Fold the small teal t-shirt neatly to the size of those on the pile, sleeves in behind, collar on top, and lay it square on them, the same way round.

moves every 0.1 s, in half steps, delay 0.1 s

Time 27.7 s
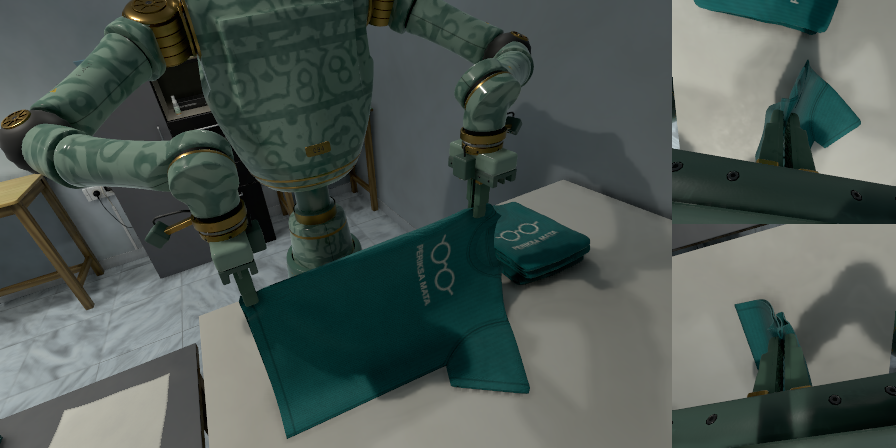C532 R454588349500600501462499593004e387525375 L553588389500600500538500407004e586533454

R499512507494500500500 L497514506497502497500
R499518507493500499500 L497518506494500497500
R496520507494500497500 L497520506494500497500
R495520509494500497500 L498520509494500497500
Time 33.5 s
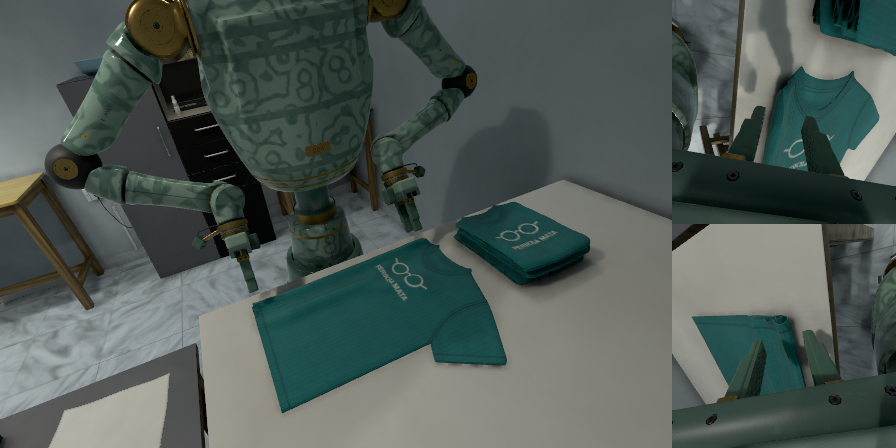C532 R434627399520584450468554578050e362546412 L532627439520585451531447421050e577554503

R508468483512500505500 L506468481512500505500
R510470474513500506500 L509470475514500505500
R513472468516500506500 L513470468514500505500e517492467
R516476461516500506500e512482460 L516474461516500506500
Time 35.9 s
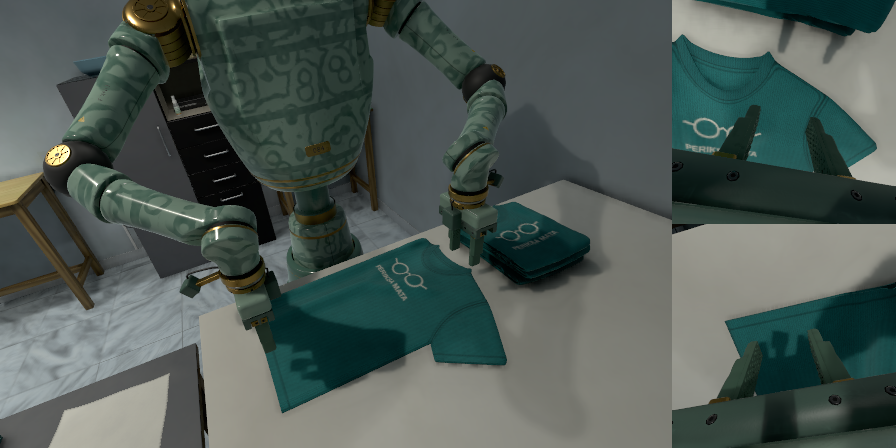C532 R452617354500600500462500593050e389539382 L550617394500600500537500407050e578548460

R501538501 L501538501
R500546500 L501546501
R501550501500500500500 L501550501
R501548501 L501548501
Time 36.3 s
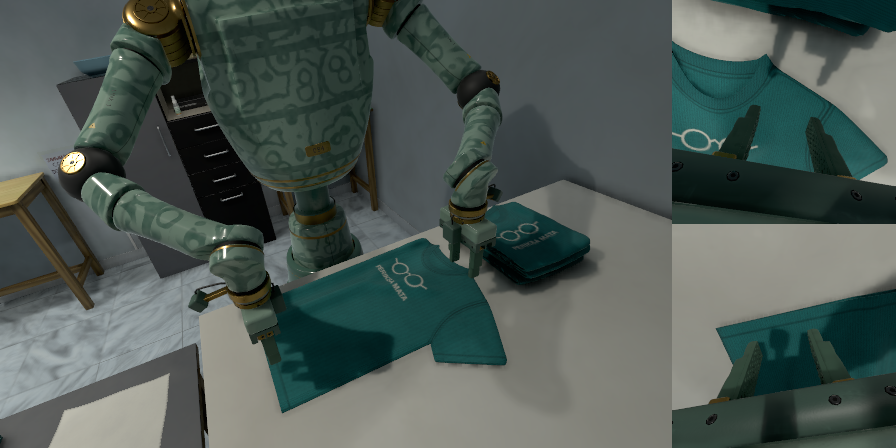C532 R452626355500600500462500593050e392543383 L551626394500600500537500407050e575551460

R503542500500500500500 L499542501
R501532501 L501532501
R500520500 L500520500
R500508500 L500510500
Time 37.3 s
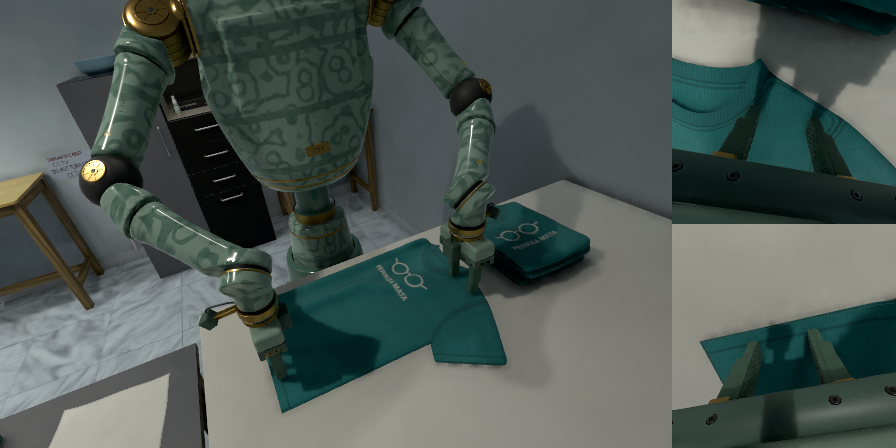C532 R453635354500600500462500593050e397547386 L551635394501600500537500407050e571554459

R501506501 L499504501
R500504500 L499504501
R500504500 L500504500
R500504500 L500504500
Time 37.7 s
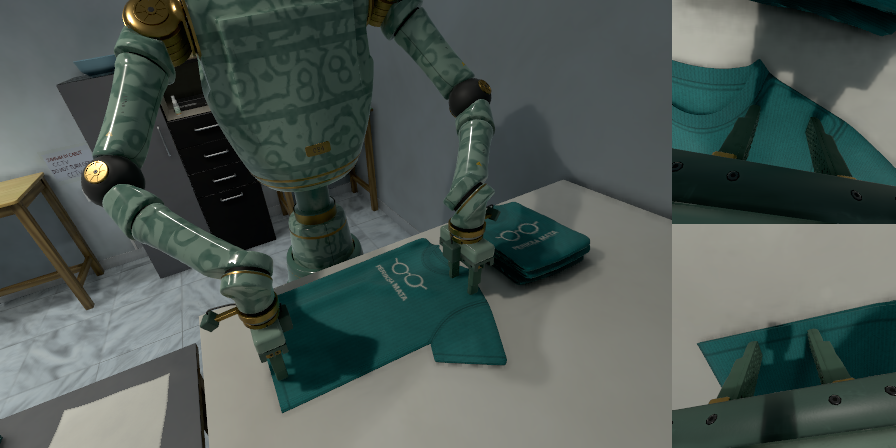C532 R453636354500600500462500593050e397548386 L551637394501600500537500407050e570554459

R500504500 L500504500
R499504501 L500506503
R499506501 L499506501
R500506500 L500506500
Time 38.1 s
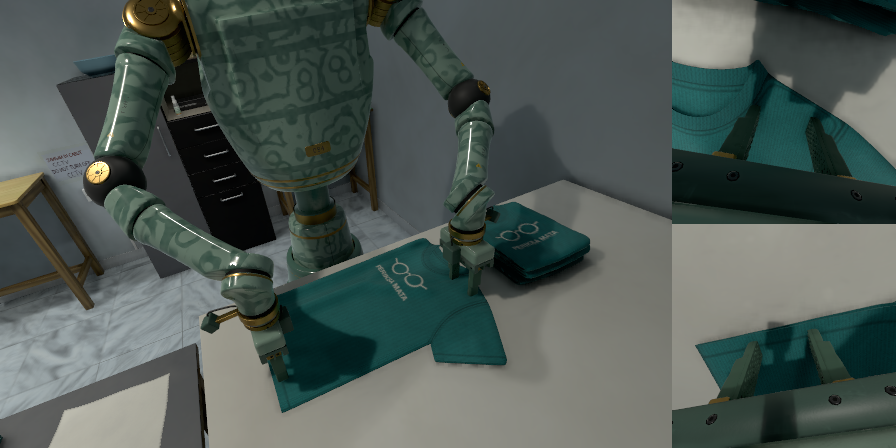C532 R453637355500600500462500593050e398548386 L551637394501600500537500407050e570555459

R499506501
hold
hold
R499506501501500501495 L500504503500498500495
R499504504 L499504504
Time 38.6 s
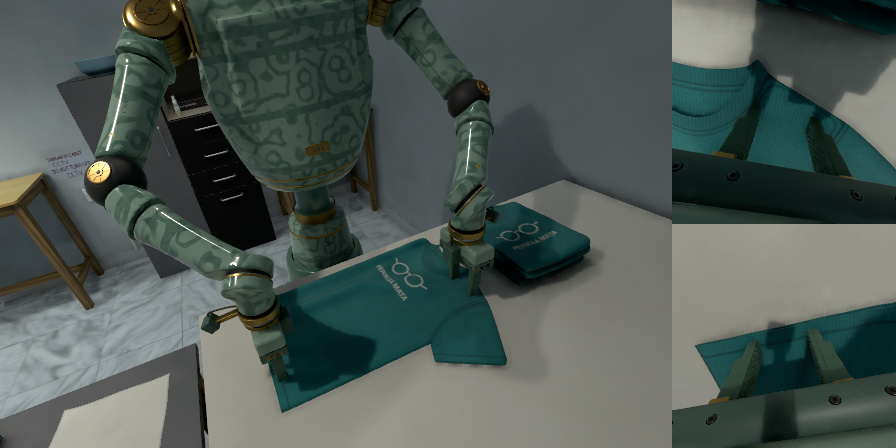C532 R453638354500600500462500593050e398548386 L551638394501600500537499407050e569555459

R497504506500500500491 L499504504501500501492
L497504506
R496506504501500501497 L497504506500500500497
R496504507 L499506507
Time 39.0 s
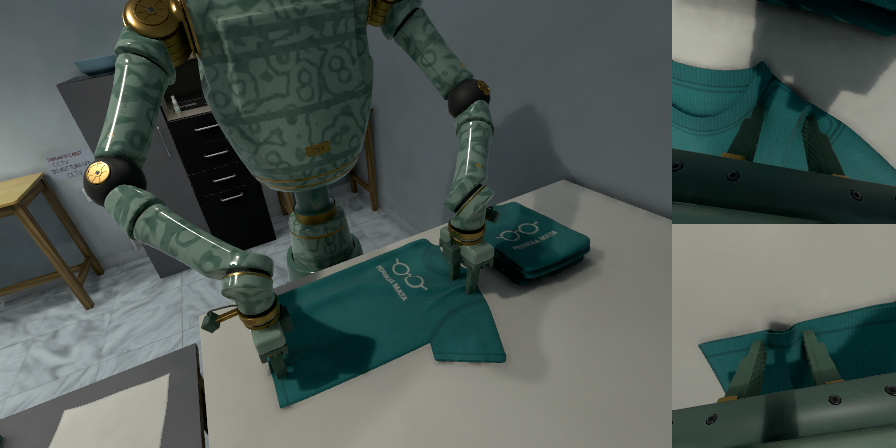C532 R453638355500600499462501593040e397548386 L551638394500600500538500407041e570555459

R496504507500500500497 L499506507500500500497
L498504509
R497504506501500501497 L498504509501500501496
R496506507 L497506506
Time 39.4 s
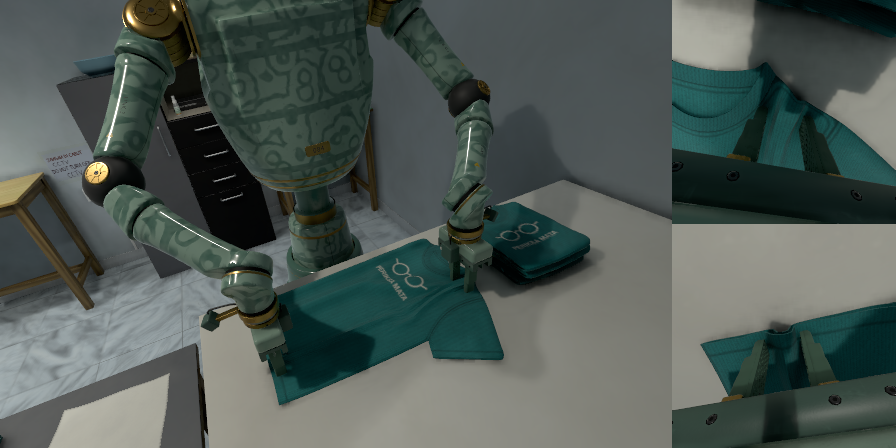C532 R453638356500600499462501593035e397548387 L550638395500600499538499407035e570555460

R497504506500500500496 L499506504501500499497
R496504507 L499504507
R496504504501500501497 L499504507500500500496
R497504506 L499506507
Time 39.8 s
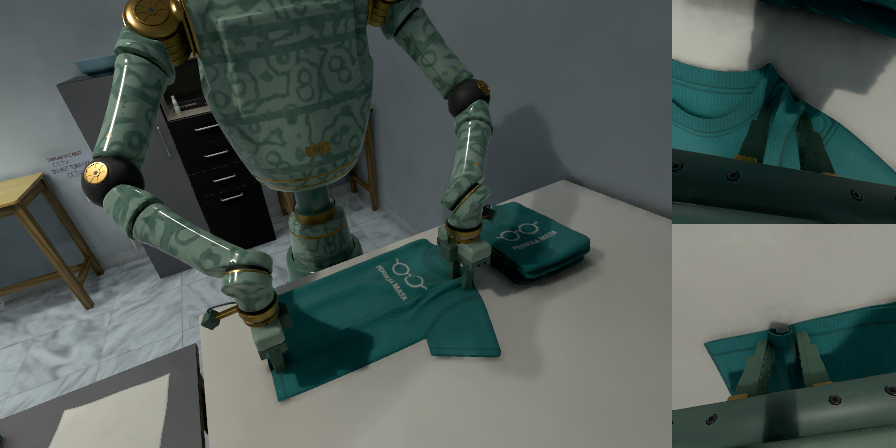C532 R452638357500600499463501593028e396548387 L550638396501600499538499407029e570555461

R497506506500500500496 L499506507501500501496
R497504506 L498504509
R497504506501500501496 L499504507501500499496
R496504507 L499506507
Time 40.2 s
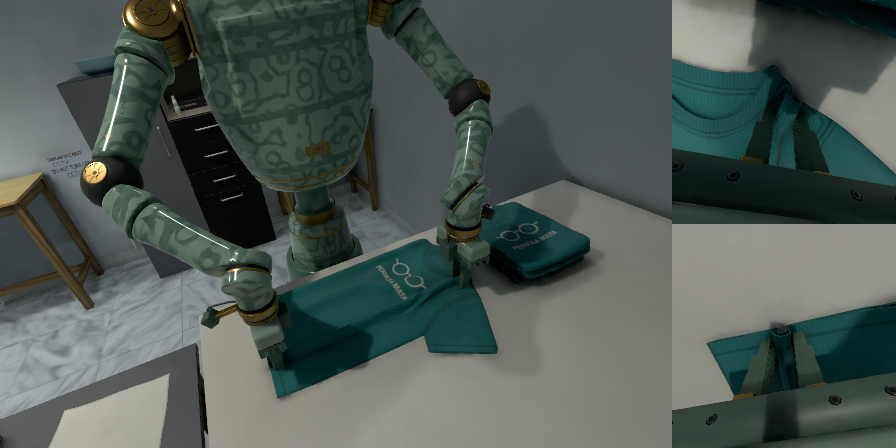C532 R452638357500600499463501593021e396548387 L550638397500600499538499407021e571555462

R496506507500500500494 L499504507500500500494
R496504507 L498504509
R496504507500500500494 L498506509500500500494
R495506509501500501494 L496506510501500501494
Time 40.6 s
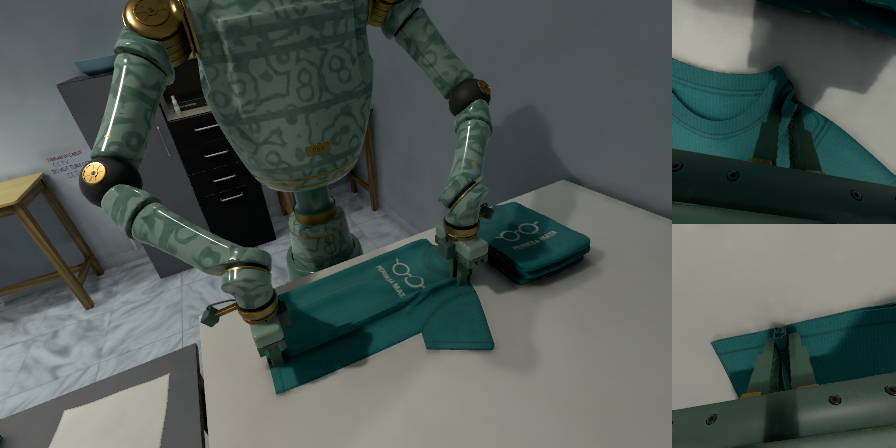C532 R451638358500600499463501593012e395548387 L549638398500600499538499407012e571555462

R495506509
R496504507 L499504507
L499504504501500499500
hold
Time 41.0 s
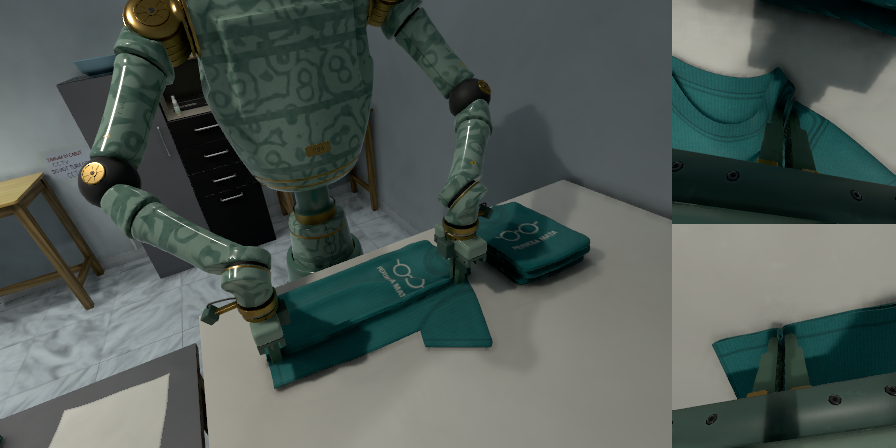C532 R451638359500600500463500593005e394548387 L549638399500600499538499407005e571555463

hold
hold
hold
R497496503501500499500 L500496506
R496486504 L500486508501500501500
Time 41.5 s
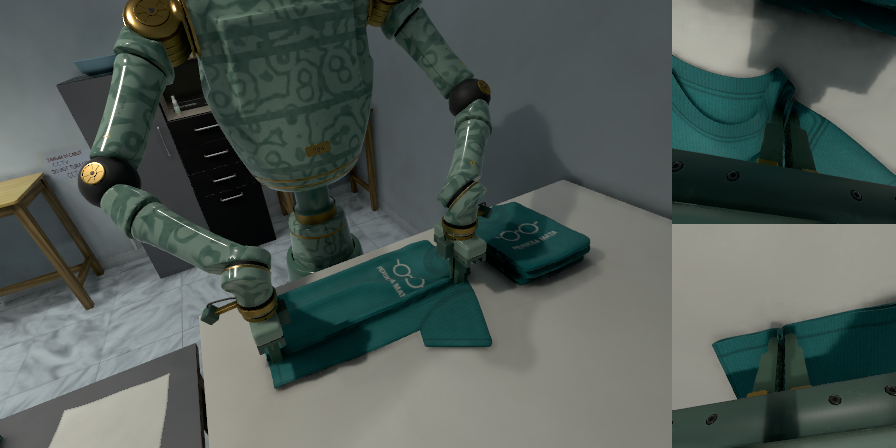C532 R451637359500600500463500593004e394548387 L549637399500600499538499407005e571555463

R496478504 L499480507
R497474506 L497474506
R497474506 L497472506
R497472506 L497472506
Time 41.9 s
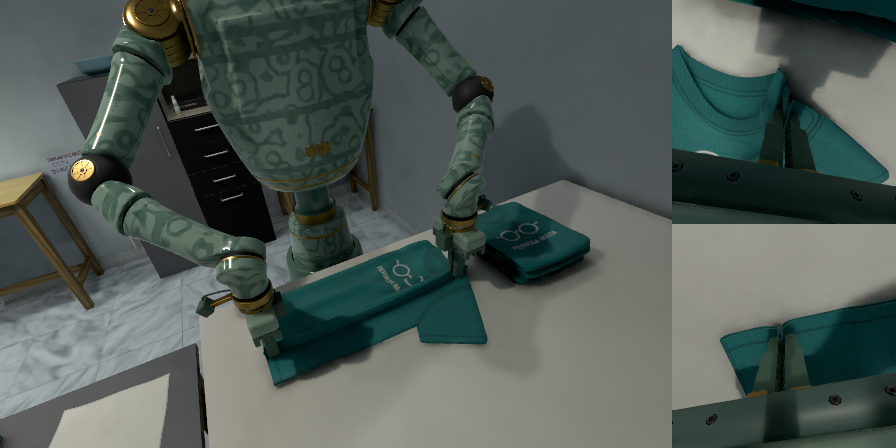C532 R450633361500600500462500593004e391546387 L548633401500600500538500407005e573554465

R496470507 L498470509
R495468509 L498468509
R495466512 L496466510
R495466512 L494466513
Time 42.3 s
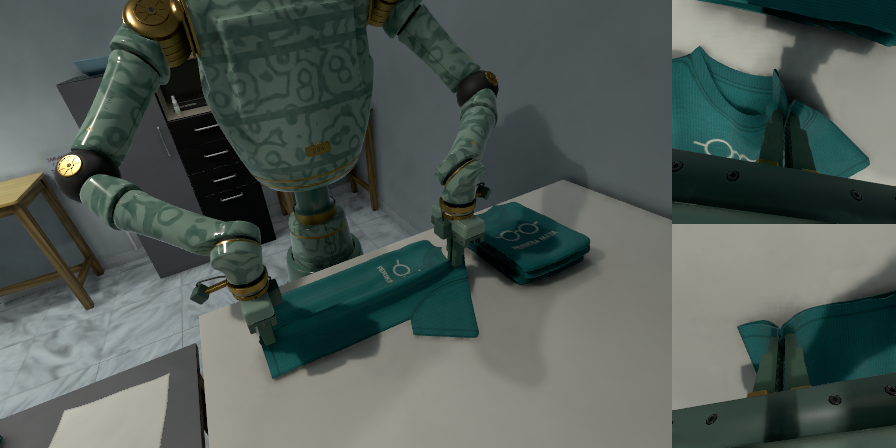C532 R449626362500600500463500593004e388544386 L548626402500600500538500407005e577552466

R495466514 L495466514
R492464517 L494466516
R491466519 L492466517
R491466519 L491464522
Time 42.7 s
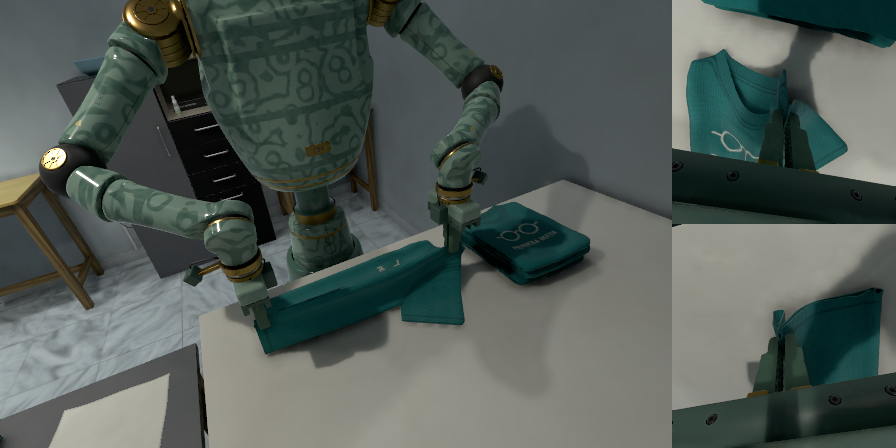C532 R448619366500600500463500593004e383541386 L546619405500600500538500407005e580550468

R491466522 L491466522
R491466525 L491468525
R489468525501498501500 L490468526503500500500
R489468527 L489468527
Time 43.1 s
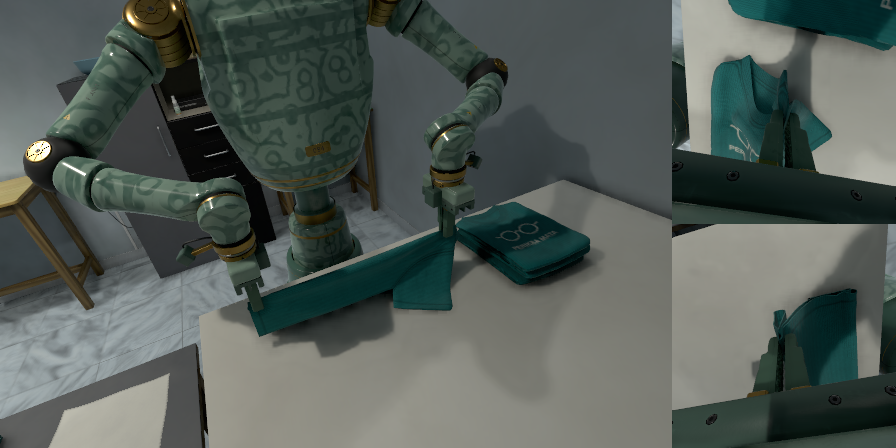C532 R446611370500600500462500593004e379537386 L545612410500600500538500407005e583547471

R489470527503500500500 L489470527
R489472527 L487470529501500501500
R487472529503500503500 L487472529504500501500
R487474532503500503500 L489474530
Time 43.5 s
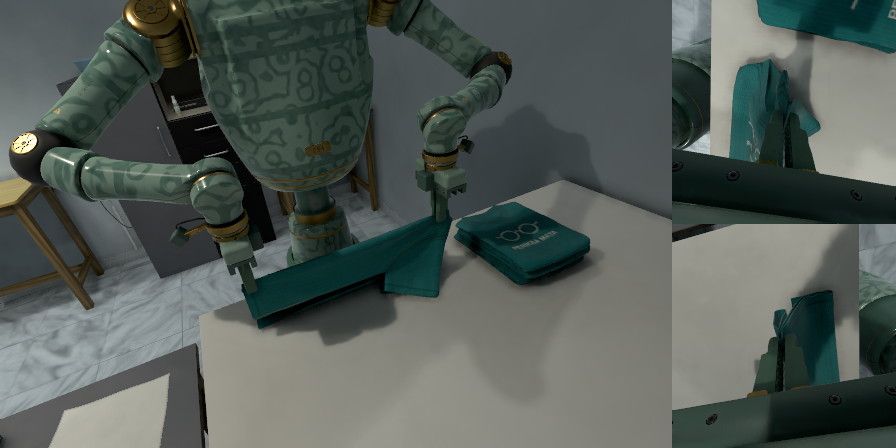C532 R444605376500600502462499592004e375534386 L542605416499600501538502407005e586544473

R487476529 L489476530
R487478529504500501500 L489478530501500501500
R486478530 L486478530504500501500
R489480530504500501500 L487480529504500501500
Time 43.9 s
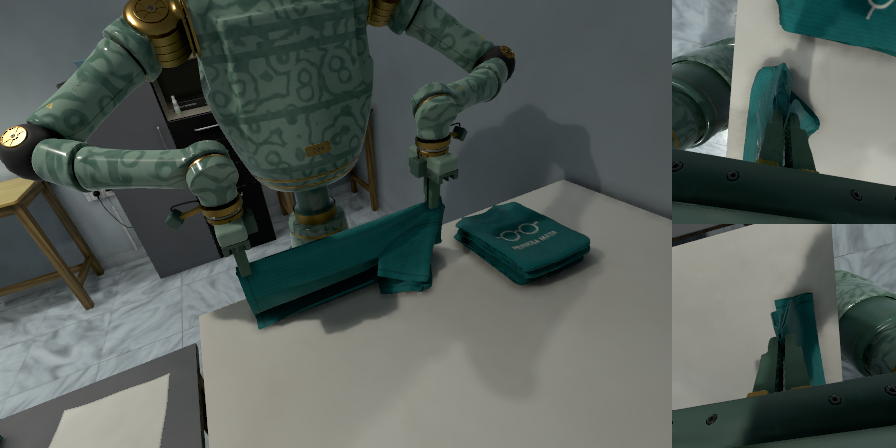C532 R441600383499600504462496592004e371531387 L539600423499600503538503408005e589542475

R489480527 L489480527504500501500
R490480526 L490480526
R490482526503500503500 L491482525503500503500
R490482523 L490482523
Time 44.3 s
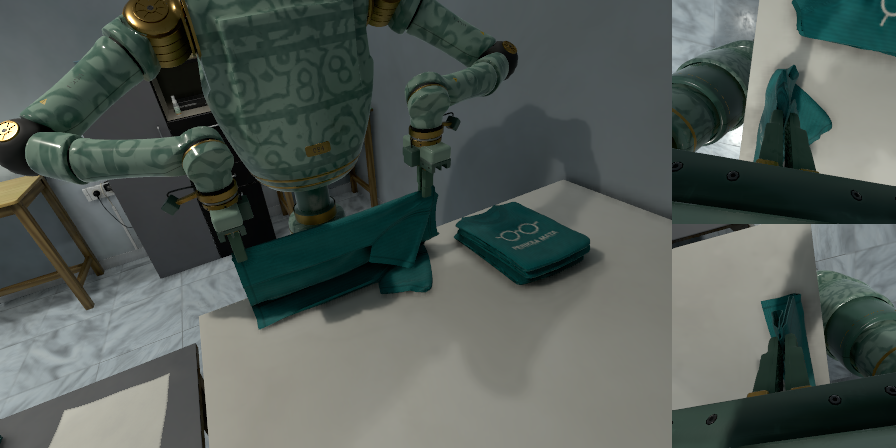C532 R438596389498600505462494592004e369529388 L537596429498600505538506408005e590540476

R491484519504500501500 L490484520504500501500
R491486519 L491484519
R492488517 L494486519
R494488516501500501500 L494488516501500501500
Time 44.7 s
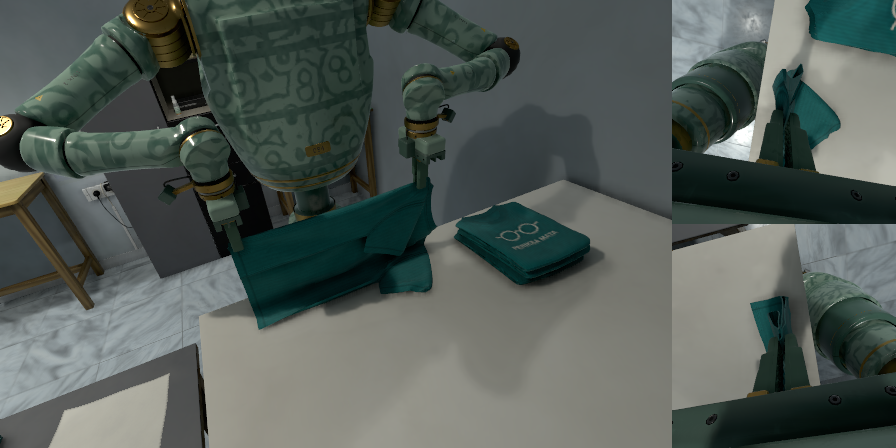C532 R437592393498600508462492592004e367527388 L535592433497600507538508408005e592538477

R496492510 L496494510
hold
hold
hold
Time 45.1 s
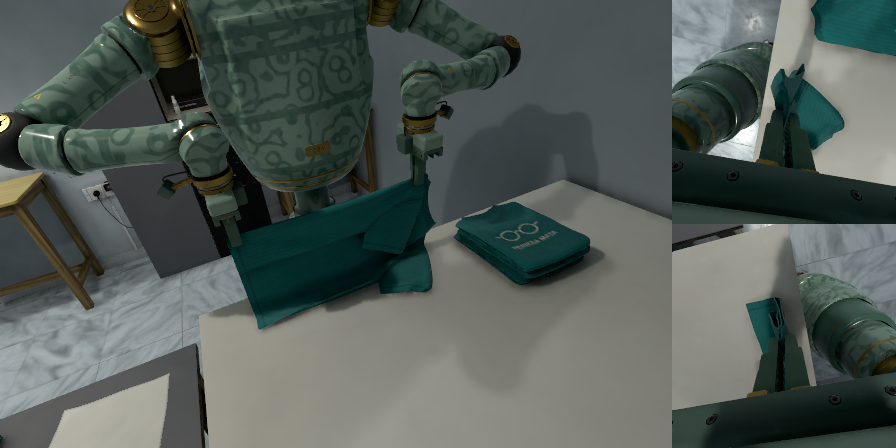C532 R436591395497600508462491592004e366526388 L534591435496600508538509408005e592537477

hold
hold
hold
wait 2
R503506500504500501500 L501504499504500501500
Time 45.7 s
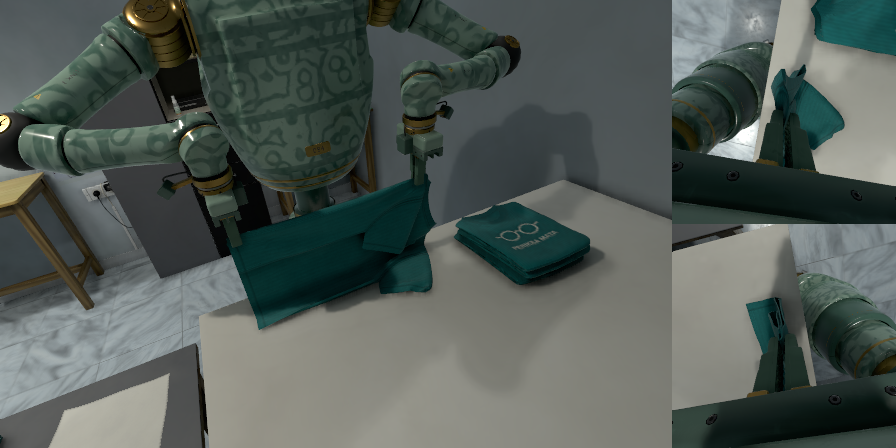C532 R436591395497600508462491592004e366526388 L534591435496600508538509408005e592537477

R504512498509500505500 L501510496510500504500
R505514494510500507500 L502514491512500505500
R505514491510500504500 L504514490510500504500
R505512488510500504500 L505512488510500504500
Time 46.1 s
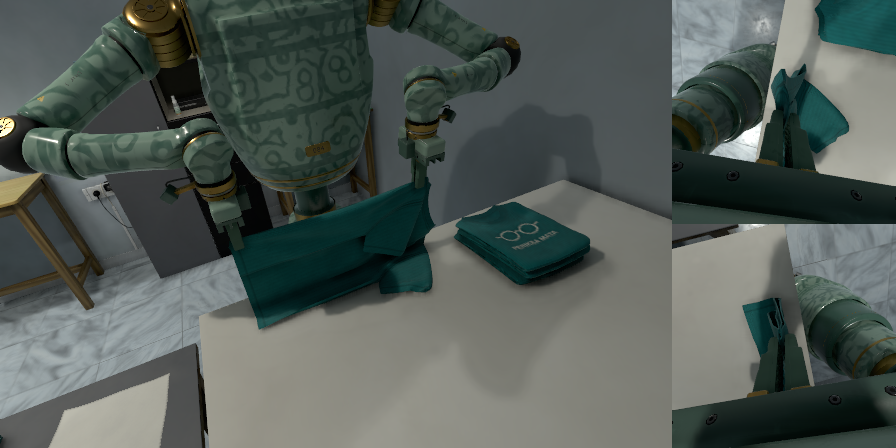C532 R437593394494599513463485592004e369527387 L535593434494599514537515408005e591538476

R505512486510500504500 L506512487510500504500
R506512481510500504500 L508512483510500504500
R507512480510500504500 L507512480510500504500
R507514480507500504500 L507514480507500504500
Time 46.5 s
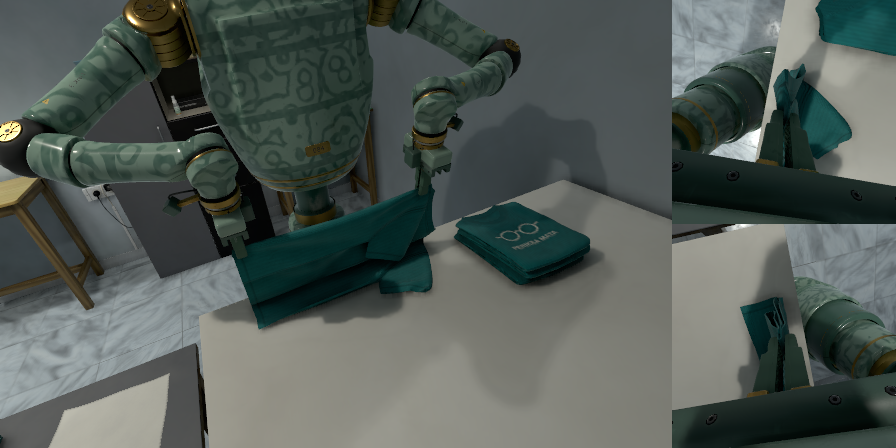C532 R438596391492597521463477590004e372529385 L536596431492597521537523410005e590539472

R508516483507500504500 L509516481507500504500e488514489
R508518483507500504500 L508518483507500504500
R508520483507500504500 L508522483509500502500
R508522483507500501500 L508522483507500501500
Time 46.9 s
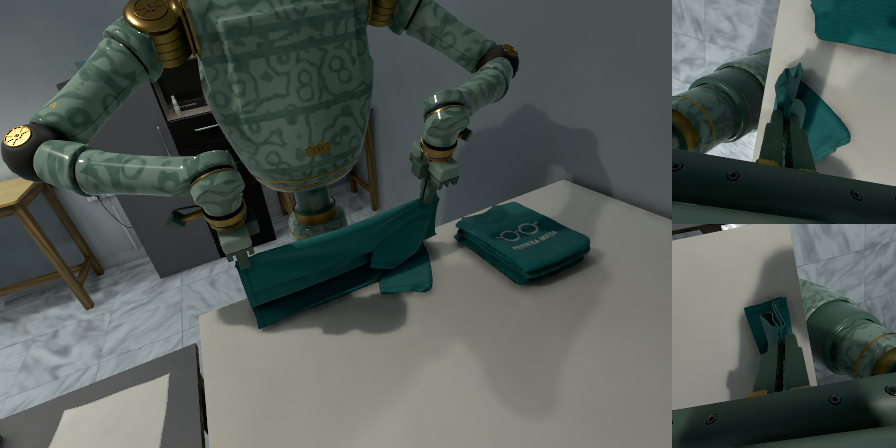C532 R440600387489596527464471588004e377531383 L538600426489595527536530412005e588541469

R506524481507500501500 L508524483506500503500
R506524484507500504500 L506524484506500503500
R506524484507500504500 L508524485507500504500
R506526484507500504500 L506526484507500504500
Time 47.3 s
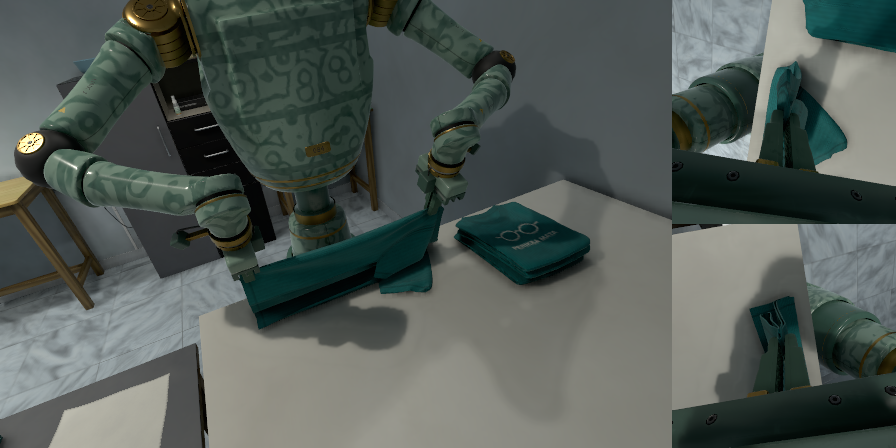C532 R441605383487593533465465587004e381534382 L539605423487594533535535413005e585543466

R505528486507500504500 L506528484509500502500
R506528487507500504500 L505528486509500502500
R506528487507500504500 L505528486507500504500
R506528487507500504500 L508528485506500503500
